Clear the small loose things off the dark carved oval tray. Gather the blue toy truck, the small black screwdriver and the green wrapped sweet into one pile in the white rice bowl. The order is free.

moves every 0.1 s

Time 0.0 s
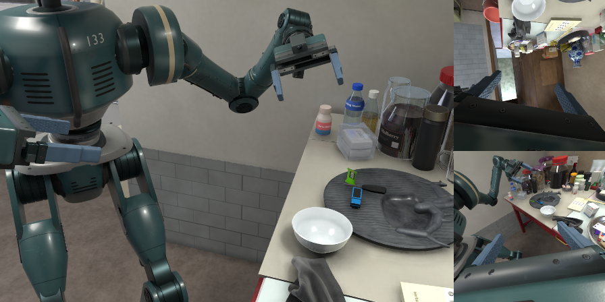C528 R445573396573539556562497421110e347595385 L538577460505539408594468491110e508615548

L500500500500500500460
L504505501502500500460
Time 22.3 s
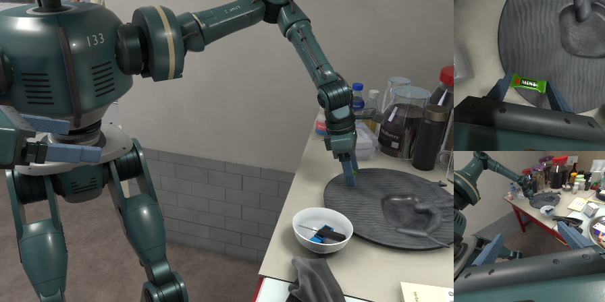C528 R445573396573539556561497421110e347595385 L575644485530595490469500405070e527549543

L500493500
L500484499
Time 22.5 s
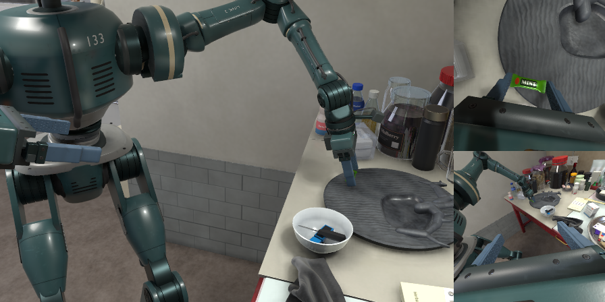C528 R445573396573539556562497421110e347595385 L575643485530595490469500405070e527549543

L499473498
L497466494
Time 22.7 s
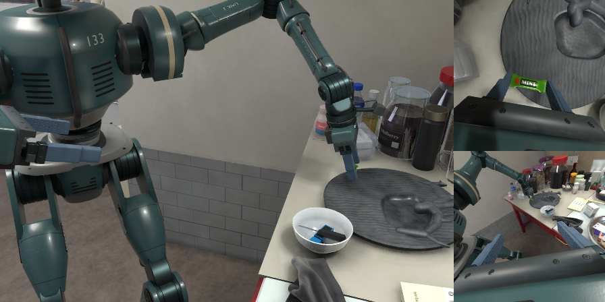C528 R445573396573539556562497421110e347595385 L575638484530595490469500405069e526545544

L490468482
L483477469
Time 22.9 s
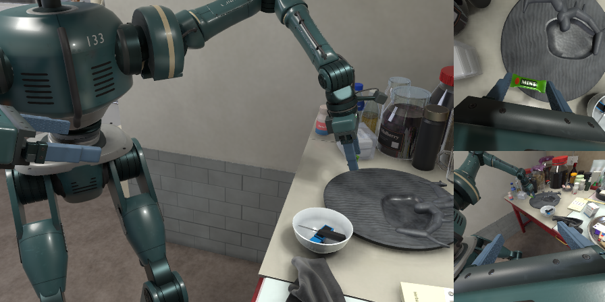C528 R445573396573539556561497421110e347595385 L573630481530595490468500405069e525543544

L478489460
L476497457
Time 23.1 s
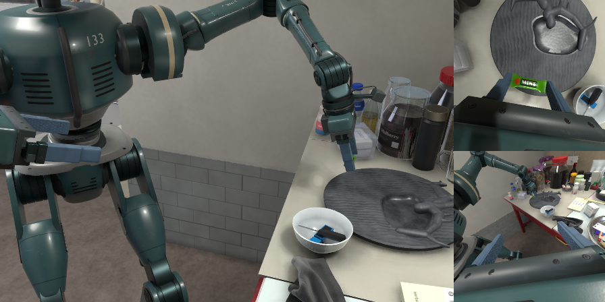C528 R445573396573539556561497421110e347595385 L568627472530595491468501405069e527548543

L480500463
L485501472
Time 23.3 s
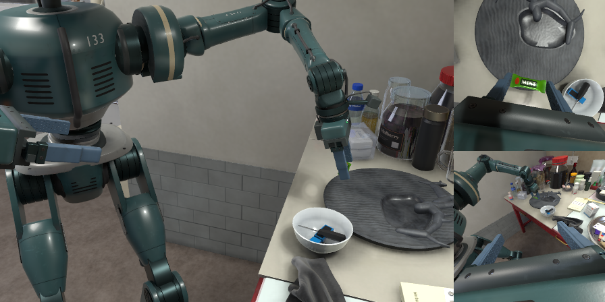C528 R445573396573539556561497421110e347595385 L564627464530595491468501405069e530559540

L487501476
L485501473e502572477
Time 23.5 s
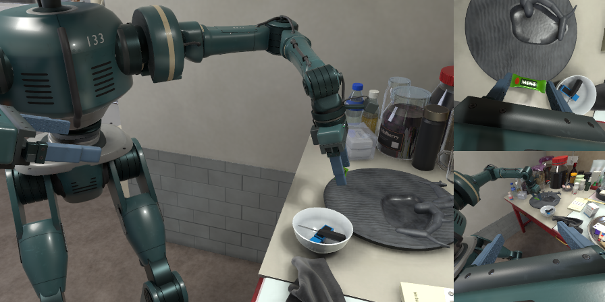C528 R445573396573539556561497421110e347595385 L561627458530595490468500405069e532575538

L480500463
L476500456500500500500
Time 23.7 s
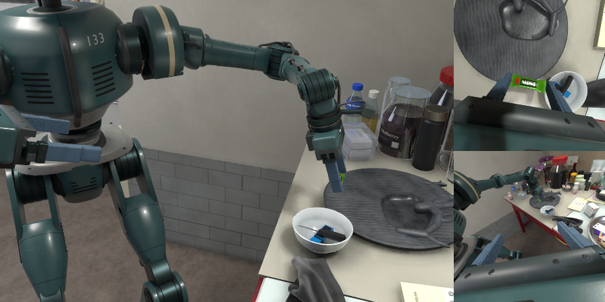C528 R445573396573539556561497421110e347595385 L557627451530595490468500405069e532589530

L474502455
L476504459
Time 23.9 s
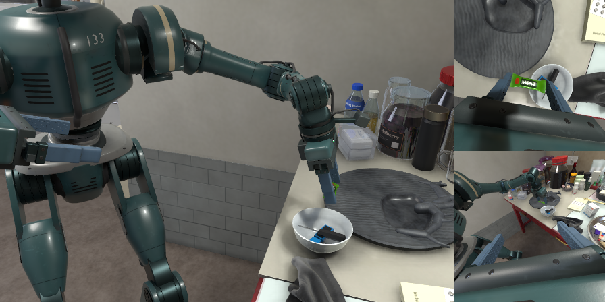C528 R445573396573539556561497421110e347595385 L551627441530595490469500405069e531597518

L481506466
L486508475
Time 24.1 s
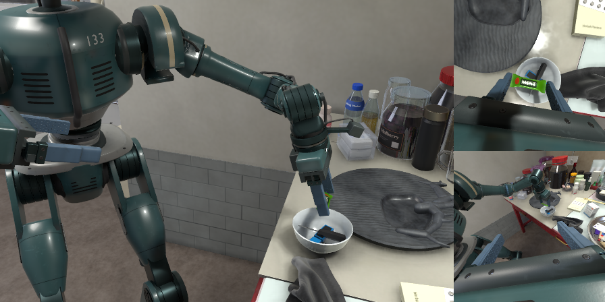C528 R445573396573539556561497421110e347595385 L547629433530595490469500405069e530601509

L491508485
L496506493
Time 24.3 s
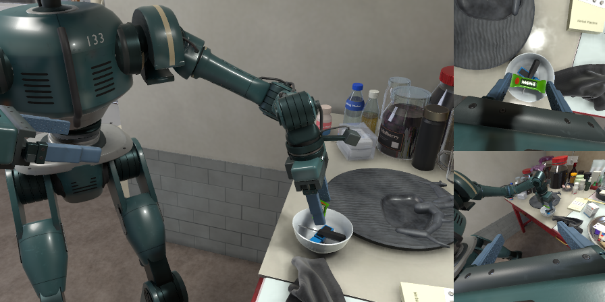C528 R445573396573539556561497421110e347595385 L545630429530595490469500405069e529603506

L499503498
hold
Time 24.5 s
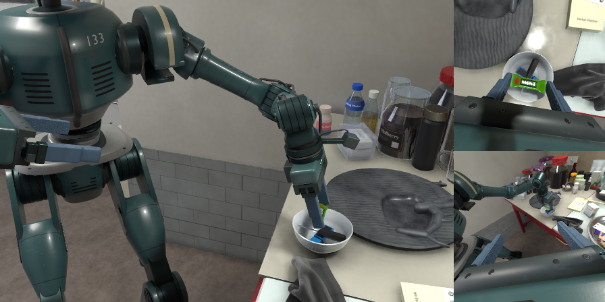C528 R445573396573539556561497421110e347595385 L544631429530595490469500405069e529603505

hold
L500505500
